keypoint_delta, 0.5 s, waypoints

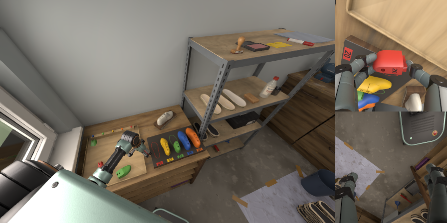R 309 743 -57, 10 99 -3, -87 10 48, 126, tips 0 -75 146, 12 74 147, -12 74 147. L -156 770 376, 17 97 18, -72 0 69, 51, tips 0 34 145, 12 -35 147, -12 -33 146. Base. Camera 1680, 0 72 70, 100 0 0

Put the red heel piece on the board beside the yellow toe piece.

R500500500i500500500m500500500 L569508513547500481482499473t500479495i500517497m500516497 B500500500
